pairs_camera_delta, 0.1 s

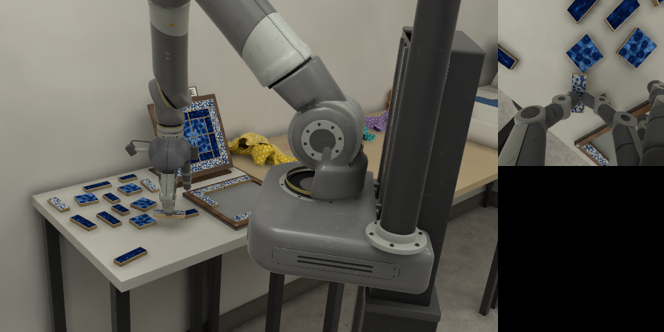R -192 91 1363, -6 92 38, 1 -39 92, 2, tips 0 -15 176, 30 108 170, 0 10 178, -30 108 170. Base. Camera 1482, 6 -92 -39

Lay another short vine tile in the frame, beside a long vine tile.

position x=+54 y=-8 z=+27 rotation rx=-1.1 ry=+17.7 rz=+7.5 grip=-2 thumb thumb_x=+0 thumb_y=+3 thumb_z=-1 index index_x=+0 index_y=+0 index_z=+0 middle middle_x=+0 middle_y=-6 middle_z=-2 ring ring_x=+0 ring_y=+0 ring_z=+0 | base forward=+0 left=+0 turn_left=+0.0
